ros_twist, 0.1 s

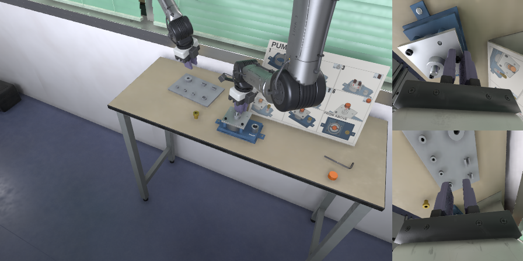R -113 -220 149, -26 3 -97, -97 0 26, 20. L -96 57 72, 0 0 -100, -98 22 0, 11. Base. Camera 624 460 798, -51 -45 -73, -66 75 0

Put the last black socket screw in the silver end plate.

right_twist: {linear: {x: 0.000, y: 0.000, z: 0.000}, angular: {x: 0.00, y: 0.00, z: 0.00}}
right_gripper: {position: 0.020}
left_twist: {linear: {x: 0.000, y: 0.000, z: 0.000}, angular: {x: 0.00, y: 0.00, z: 0.00}}
left_gripper: {position: 0.023}
cmd_vel: {linear: {x: 0.000, y: 0.000}, angular: {z: 0.00}}
